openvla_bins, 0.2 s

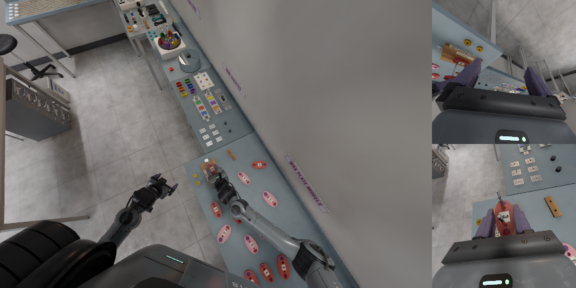R -22 140 858, -35 -44 83, 90 -41 16, 40. L -254 194 784, 9 -8 99, -86 -50 4, 94. Base. Camera 984, 0 -36 -93

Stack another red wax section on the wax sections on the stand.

128 136 150 128 128 128 82 128 128 128 128 128 128 255 128 128 128
